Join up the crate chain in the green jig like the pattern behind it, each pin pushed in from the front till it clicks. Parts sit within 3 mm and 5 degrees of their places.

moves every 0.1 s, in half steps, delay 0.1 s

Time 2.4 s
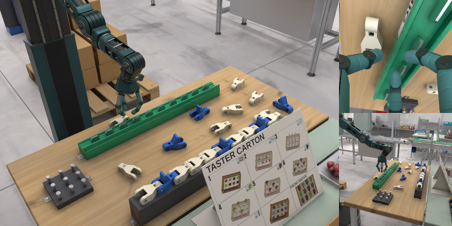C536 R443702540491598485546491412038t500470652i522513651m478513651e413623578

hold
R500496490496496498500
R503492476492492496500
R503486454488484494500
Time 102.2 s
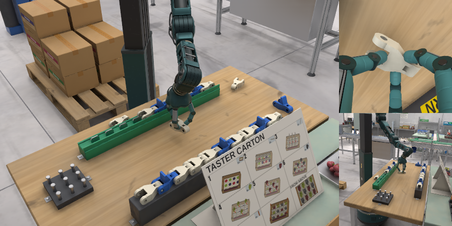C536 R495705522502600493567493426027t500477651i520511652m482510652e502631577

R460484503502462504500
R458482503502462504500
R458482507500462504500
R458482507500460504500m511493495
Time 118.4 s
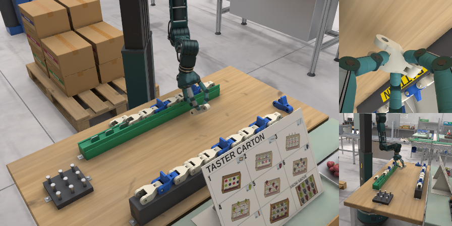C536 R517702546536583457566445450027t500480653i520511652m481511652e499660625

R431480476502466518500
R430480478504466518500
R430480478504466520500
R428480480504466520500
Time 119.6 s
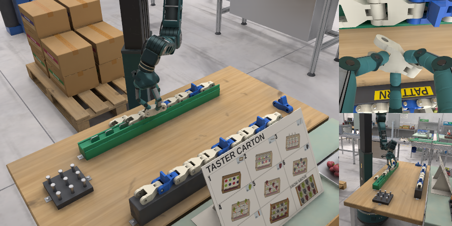C536 R469692533519597487597483515027t500480653i520511652m481511652e489653605

R428502484504466518500
R428508486504466518500
R430512486504466518500
R432516486504466518500
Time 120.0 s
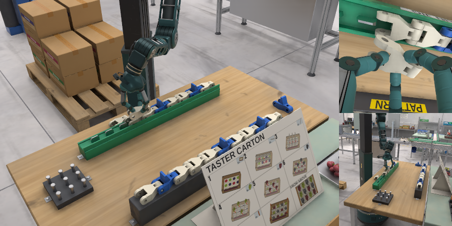C536 R454693530509599494592494538027t500480653i520511652m481511652e484650602

R436516486502468518500
R452514491502476514500
R468508493500486508500
R486504498500492504500t500512495i486491493m514493494
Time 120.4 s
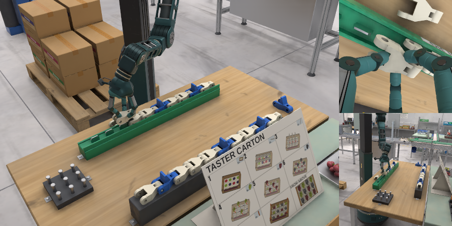C536 R441696528498600498582503558027t500480653i520511652m481511652e480649600

R496502500t500510496i488492495m511495495
Ri488492495m511495495
Ri488492494m511494495
Ri488492494m511494495
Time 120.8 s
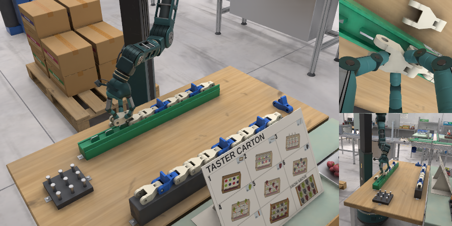C536 R439697527497600498580504560027t500480653i520512653m480511652e480649600

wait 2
R502502500502502500500
R502506498
R502506498502500502500
R500508498502500502500
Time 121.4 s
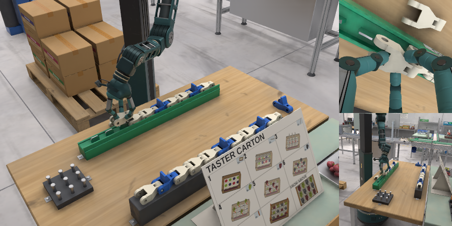C536 R439697527497600498580504560027t500480653i520511653m480511652e480648600

R500510500
R500514500
R502522500
R500528500
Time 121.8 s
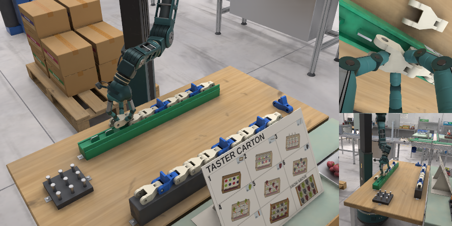C536 R439699527496600499580504560027t500480653i520511653m480511652e480648599

R500530500
R500524500
R500514502
R500506502
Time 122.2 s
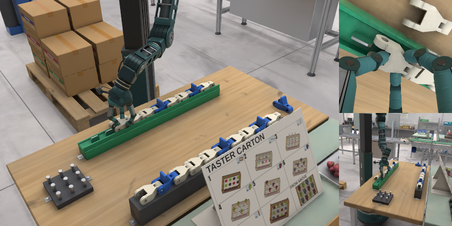C536 R439705527496600499580504560027t500480653i520511653m480511652e480648599

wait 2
R500500500
Ri488492494m512495495
Rt500505498i494496497m506497498
Rt500499500i499500500m501500500
Ri501500500m499500500
Rt500499500i501501500m498501500
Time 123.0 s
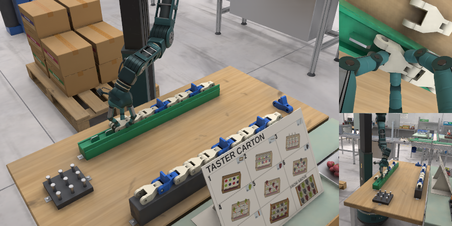C536 R439706527496600499580504560029t500479653i521512653m480512652e480648600

Rt500498500i502501500m498501500
Rt500497500i502501500m497502500
Rt500490499i507504499m491505500
Rt500492499m490506500
Ri505503500m489506501
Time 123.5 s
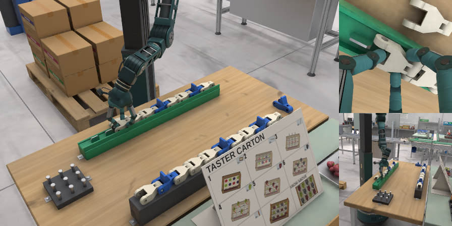C536 R439706527496600499580504560039t500472653i525514653m477513651e480648599

Ri501501500m490506501
R502498500
R502490500m494504501
R504474500m497502501
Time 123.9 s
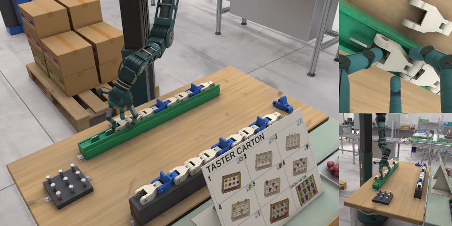C536 R439705527496600499580504560051t500469652i528516652m467519652e480648600

R512454502m504498500
R534448507502498500500m507496500
R562458513504496500500
R586472516504494500500
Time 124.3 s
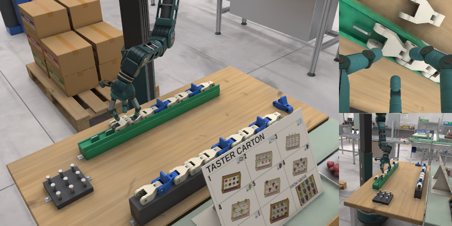C536 R444697528496600500580503560049t500469652i528516652m470517652e482649600

R602482518504494500500m502499500
R608486519504494500500
R610488521506494500500
R611488523506494500500
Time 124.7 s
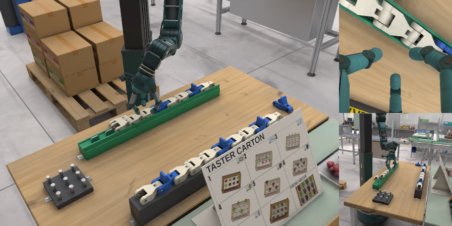C536 R462693531495600502577503564047t500469652i528516652m472516652e490653605

R611488523504494500500
R611488523504492498500
R607488523504492498500
R607488523504492498500
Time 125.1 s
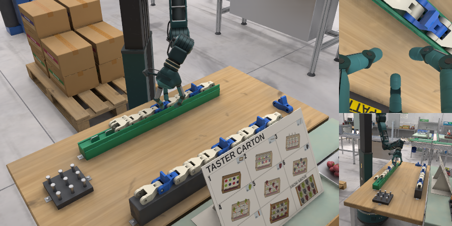C536 R488690537495600504573501568047t500469652i528516652m473516652e499655608

R609488523502492500500
R609486523502494500500
R607486523502494498500
R607486523504492498500
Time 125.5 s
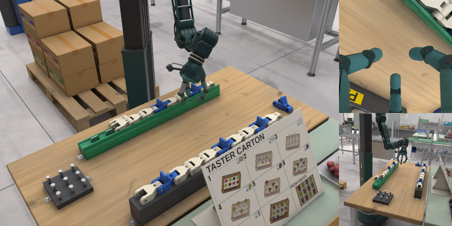C536 R511687542494600505570500571047t500469652i528516652m473516652e507655610

R609486525504492498500
R611486525502492498500
R611486527502492498500
R609484527500492498500
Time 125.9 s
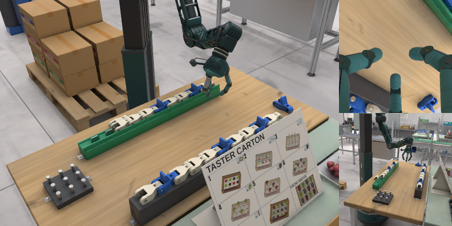C536 R534685547494600507566499575047t500469652i528516652m473516652e516653609

R607486527500492498500
R605486527500492498500
R607484527500492498500
R609484527500492498500
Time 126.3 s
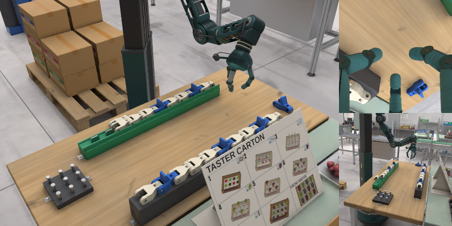C536 R556682552495600506561498579047t500469652i528516652m473516652e527649608

R609484527500492498500
R607484529500492498500
R605484529500492498500
R605484529498492496500
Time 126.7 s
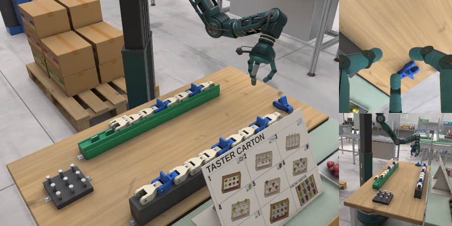C536 R579678558495600506556498583047t500469652i528516652m473516652e541641608

R607482529498492496500
R605482531498492496500
R601482530498492496500
R585486524498492496500
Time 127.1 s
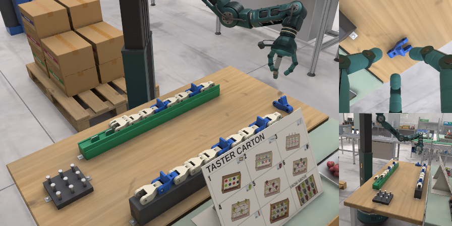C536 R601675564496600504551498586047t500469652i528516652m473516652e554630609

R562488517498494496500
R534494511
hold
R502500500
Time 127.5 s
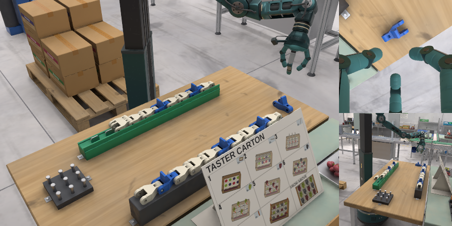C536 R612673568498600503549498587047t500469652i528516652m473516652e563620610

hold
hold
R500502500
R500512500e498514498
R498528500e500530498
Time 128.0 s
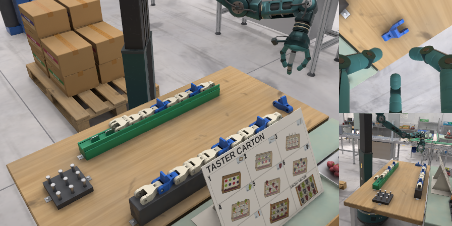C536 R613673568498600503549498587047t500469652i528516652m473516652e563620610

R498542500e500542500
R500552498e500544500
R502554500e500544500
R500548500e500544500
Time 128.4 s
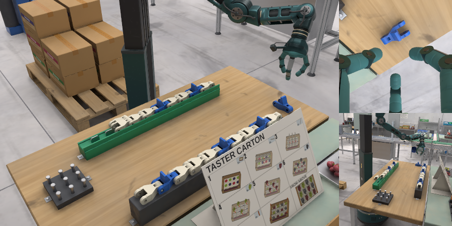C536 R613681568498600503549498587047t500469652i528516652m473516652e563628610

R500542500e500542500
R500540500e500542500
R500540500e500544500
R500544500e500546500
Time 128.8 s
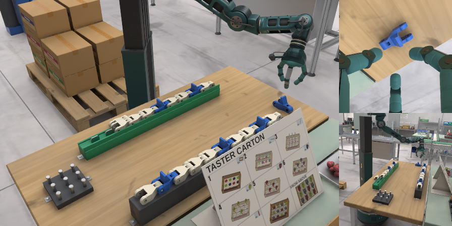C536 R613691568498600503549498587047t500469652i528516652m473516652e563637610

R500546500e500546500
R500546500e500546500
R500540500e500544500
R500528500e500542500
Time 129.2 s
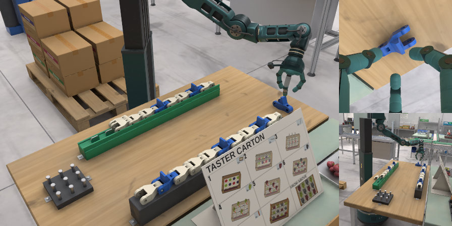C536 R613700568498600503549498587047t500469652i528516652m473516652e563646610

R500514500
hold
hold
hold
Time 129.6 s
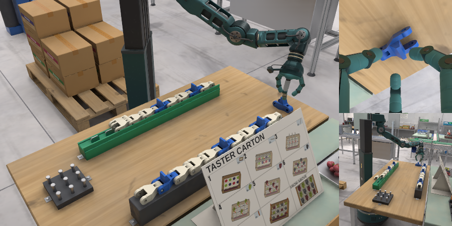C536 R613704567498600503549498587047t500469652i528516652m473516652e563652610

hold
R500512502
R500524502
R498540504502498500500
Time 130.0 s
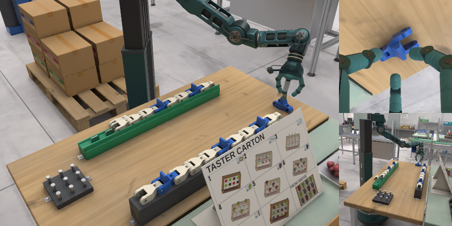C536 R613705568498600503549498587047t500469652i528516652m473516652e563652610

R500550502
R500550502
R500538500
R500522500
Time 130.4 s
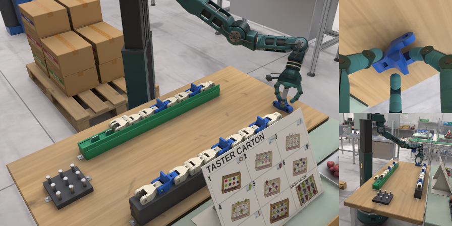C536 R613715568498600504548497588047t500469652i528516652m473516652e563652610

R500510500
R500504500
R500502500
hold
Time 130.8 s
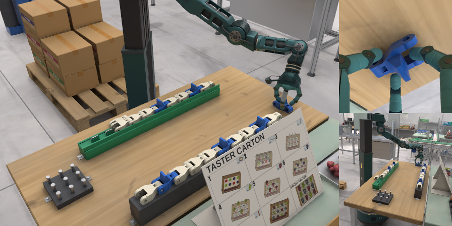C536 R613717568498600504548497588047t500469652i528516652m473516652e563652610

Rt500502500i498499500m502499500
Rt500504500i496498500m504498500
Rt500504500i496498500
Rt500504500i496498500m504498500
Rt500504500i496498500m504498500
Rt500504500i496498500m504498500
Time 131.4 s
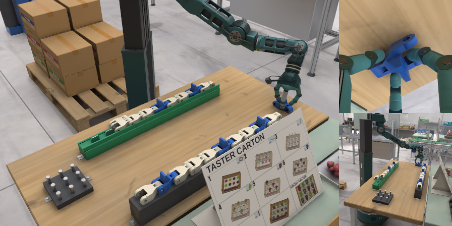C536 R613717568498600504548497588039t500472652i525514652m476514652e563652610

Rt500504500i496498500m504498500
Rt500504500i496498500m504498500
Rt500499500i496498500m501500500
Rt500501500i499499500m501499500
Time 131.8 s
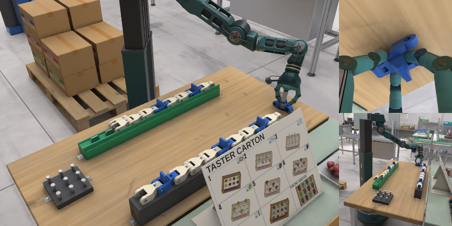C536 R613717568498600504548497588030t500476653i520511653m479512653e563652610

Rt500506498i493496497m508496497
Rt500511496i488493494m514492494
Rm513493494
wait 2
R500494500
R500484500
R498464496500502500500
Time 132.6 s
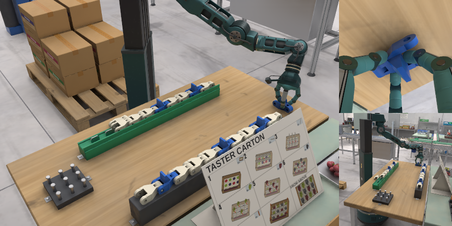C536 R613717568498600504548497588027t500478652i519511652m481511653e563652610

R494446490500506500500
R487436472502514496500
R479436455504522494500m512492494
R471440439504528492500t500511495i487492493m514491492
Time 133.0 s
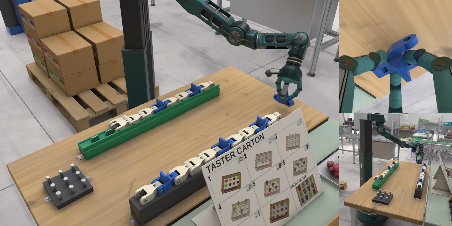C536 R611706564500600505554496584027t500478652i519511652m481511653e562652609

R468446431504534492500t500512495i486491493m515490492
R464450425504536492500t500513494i485491492m516490491
R458452423506538492500
R454456423506538492500t500510496i488492494m513491493
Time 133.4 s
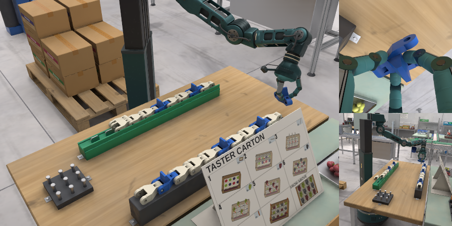C536 R604695550507599507572490569027t500478652i519511652m481511652e560645598

R450458423504538490500t500508497i490494495m511493495
R446460423502538490500
R442460425502538492500
R438464426504536492500m511493494
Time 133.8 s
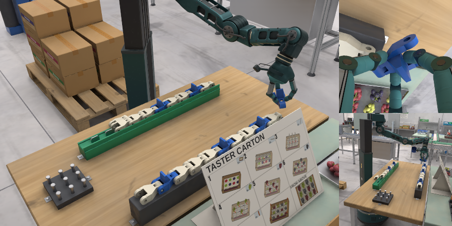C536 R594686534516598507587482546027t500478652i519511652m481511652e555637586

R436468430502536490500
R432472430502538490500
R432474434502538490500
R431476436500538490500
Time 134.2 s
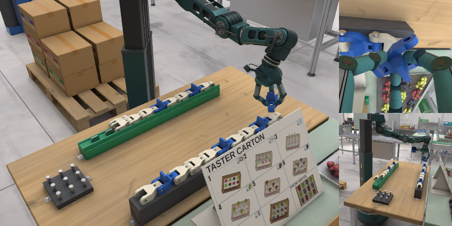C536 R580680519525597503595475520027t500478652i519511652m481511652e547628576

R435484442498538490500m511492495
R439488447496536490500t500509496m511492495
R441494453496536490500m511492495
R443496453496536490500m511492494
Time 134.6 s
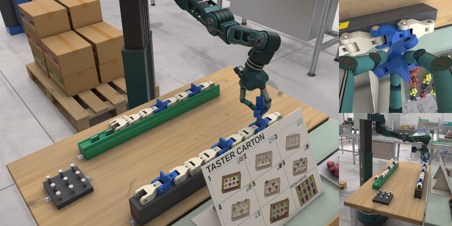C536 R567676507532595495595468495027t500478652i519511652m481511652e537622568

R441496455496538490500m511492494
R441496457494538490500m511492494
R441500461496538490500m511492495
R443500465496538492500m510492495
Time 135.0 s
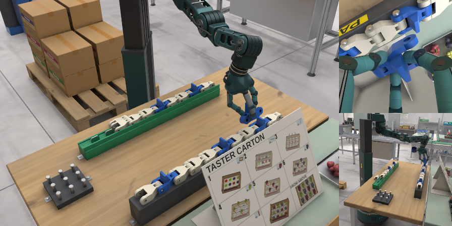C536 R555676497536592482587461471027t500478652i519511652m481511652e528621564

R443500467496538492500m510492495
R445504469498538492500m511492494
R445502471498538490500i490493495m511492494
R445502475498538492500i490493495m510492494
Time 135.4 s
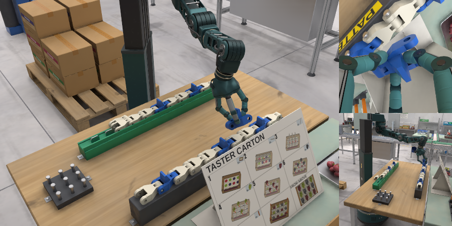C536 R545676490535590472576456452027t500478652i519511652m481511652e520621561

R444508479500538492500i490493495m510492495
R446506481500538492500i490493495m510492495
R446508483500538492500i490493495m510492495
R446510485500538492500i490493495m510492495
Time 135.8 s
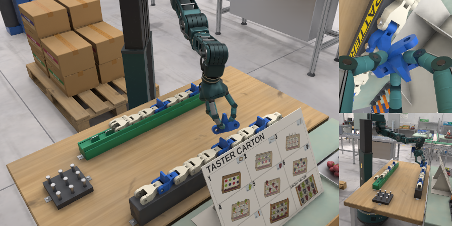C536 R531677485530587462554451432027t500478652i519511652m481511652e513622560

R446508485502538492500i490493495m510492495
R448510489502536492500i490493495m510492495
R448510493502536492500i490493495m511491495
R448514497504536494500i490493495m510492495
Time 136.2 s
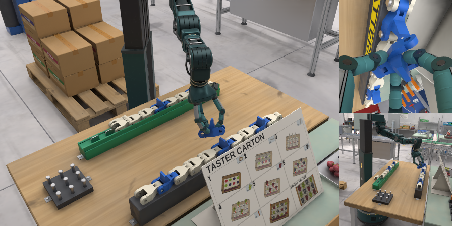C536 R520680482524586455531449419027t500478652i519511652m481511652e506623559

R448512497504538494500i490493495m510491495
R448510497504538492500i490493495m510491495
R448512501506538492500i490493495m510491495
R446512503506538492500i490493495m510491495
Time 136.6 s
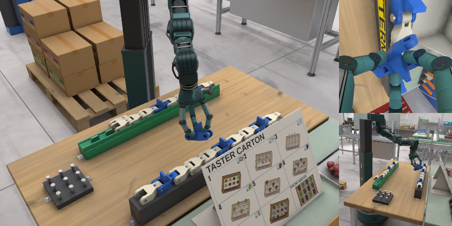C536 R509682481516587452505451413027t500478652i519511652m481511652e500625559

R448512505506538492500i490493495m510491495
R448512507506538492500i490493495m510491495
R448512509508538492500i490493495m510491495
R448512511508538492500i490493495m510491495
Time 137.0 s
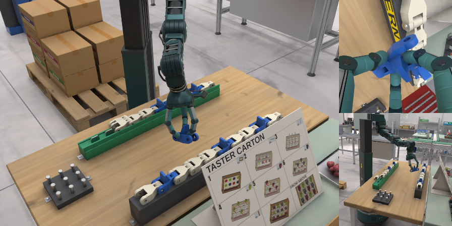C536 R498685482508588454478456413027t500478652i519511652m481511652e494626559

R446510511508538492500i490493495m510491495
R446510515508536492500i490493495m510491495
R446508515508536492500i490493495m510491495
R448510517508536494500i490493495m510491495
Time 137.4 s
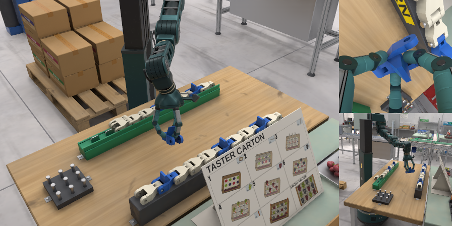C536 R486687484501591458453463420027t500478652i519511652m481511652e487627560

R450510517508536494500i490493495m510491495
R448510519508536492500i491493495m510491495
R445508521508536492500i491493495m510491495
R445508523508536492500i491493495m510491495
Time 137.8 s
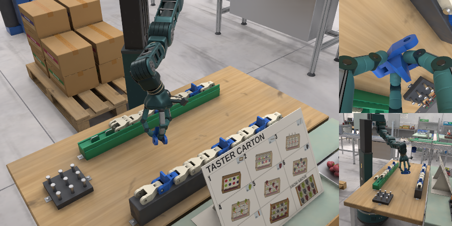C536 R475690488495593464431471433027t500478652i519511652m481511652e481629561

R445508525508538492500i491493495m510491495
R447508525508538492500i491493495m510491495
R447508525508536492500i491493495m510491495
R447508527508536492500i491493496m510491495
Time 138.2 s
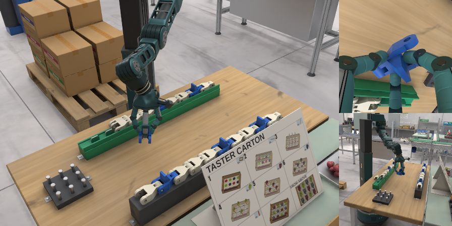C536 R464691493492596472414479453027t500478652i519511652m481511652e474633564

R449508529508536492500i491493496m510491495
R468504519504522496500i491493496m510491495
Ri491493495m510491495
Ri491493495m510491495
